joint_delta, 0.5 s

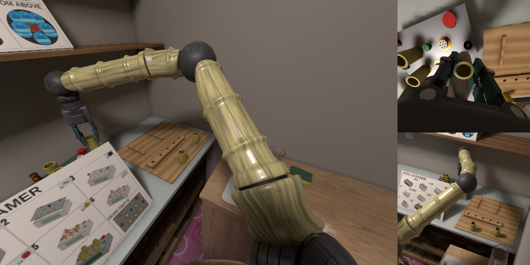R joints 121 17 62 82 -57 -80 53, 815 20 198, -2 0 -100, 0 -100 0, 35. Torso joints 537. Base. Camera 121 -54 574, 66 -50 -56, -60 -80 0

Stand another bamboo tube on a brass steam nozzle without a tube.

R478433510436508501509465 B500500500
